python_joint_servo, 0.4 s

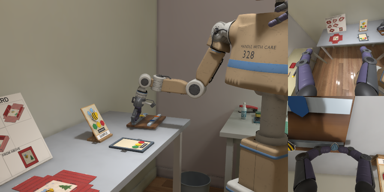R joints 12 15 51 83 -20 -87 -75, 318 -616 30, 17 -19 -97, 73 68 0, 17, tips 0 -21 129, 0 13 131. L joints 95 71 -24 142 -79 19 -148, 347 236 537, 67 -58 -46, -71 -67 -21, 126, tips 0 75 146, 0 -74 147. Torso joints 633. Base. Camera 1108 801 484, -51 -84 -19, -86 52 0
right.servo_j([0.213, 0.257, 0.895, 1.452, -0.357, -1.519, -1.315])
right.gripper.move(0.017)
right.move_thumb(0.000, -0.021, 0.129)
right.move_index(0.000, 0.013, 0.131)
left.servo_j([1.653, 1.246, -0.422, 2.475, -1.381, 0.332, -2.582])
left.gripper.move(0.126)
left.move_thumb(0.000, 0.075, 0.146)
left.move_index(0.000, -0.074, 0.147)
torso.move(0.633)
base.move(0.000, 0.000, 0.000)

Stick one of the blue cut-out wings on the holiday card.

right.servo_j([0.204, 0.248, 0.894, 1.486, -0.359, -1.523, -1.311])
right.gripper.move(0.011)
right.move_thumb(0.000, -0.019, 0.129)
right.move_index(0.000, 0.009, 0.129)
left.servo_j([1.652, 1.246, -0.422, 2.475, -1.380, 0.331, -2.582])
